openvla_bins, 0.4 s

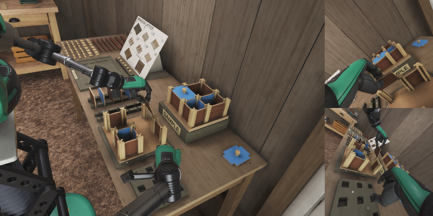R -5 188 725, -5 53 85, 3 -85 53, 19, tips 15 23 125, 15 71 125, 6 43 74, -10 41 66, -21 39 59. L -72 -36 919, 29 62 73, -84 53 -11, 1, tips 15 -38 124, 24 -54 125, 6 -54 125, -10 -43 56, -22 -42 51. Base. Camera 703, 6 -79 -61

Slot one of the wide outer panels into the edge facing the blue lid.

128 128 128 128 128 128 51 128 128 128 128 128 128 128 128 128 128 128 128 128 128 128 140 126 135 103 98 163 1 128 128 128 128 128 128 128 128 128 128 128 128 128 128 128 128 128 128
